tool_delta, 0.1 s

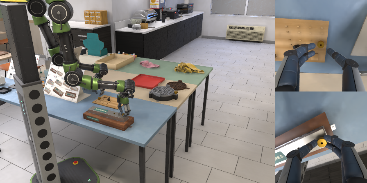R -110 810 1471, 0 100 0, 65 0 -76, 16, tips 0 -17 145, 12 15 146, -12 17 145. L -347 834 1888, 0 100 0, -85 0 53, 30, tips 0 24 145, 12 -23 147, -12 -23 147. Base. Camera 902, -1 40 92, 100 2 0

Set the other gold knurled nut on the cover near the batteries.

R500500501500500500485t500508497i500494498m500493497 L499502514500500496501t500500500i500500500m500500500 B500500500
